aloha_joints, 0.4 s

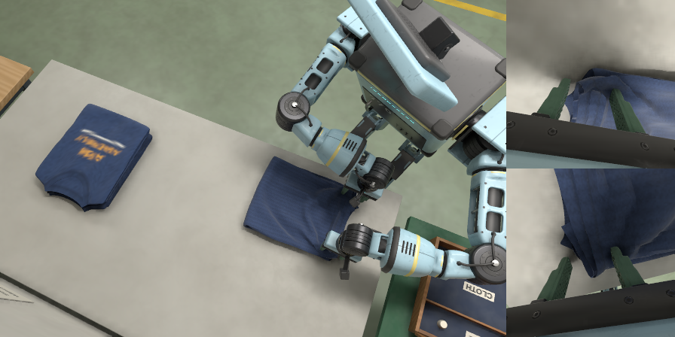R joints 112 -6 -98 101 82 -90 83, 333 94 825, 4 -9 -99, 43 -90 10, 57. L joints 110 42 -92 101 -97 77 -96, 524 185 824, 5 -11 -99, 42 -90 12, 57. Torso joints 380. Base. Camera 870 198 1980, -27 -32 -91, -77 64 0
[1.918, 0.741, -1.598, 1.761, -1.696, 1.338, -1.678, 0.52, 1.959, -0.112, -1.714, 1.765, 1.425, -1.568, 1.442, 0.52, 0.380, 0.000, 0.000, 0.000]

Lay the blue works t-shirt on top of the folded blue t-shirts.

[1.906, 0.735, -1.603, 1.751, -1.706, 1.327, -1.680, 0.52, 1.950, -0.109, -1.724, 1.762, 1.414, -1.560, 1.439, 0.52, 0.380, 0.000, 0.000, 0.000]
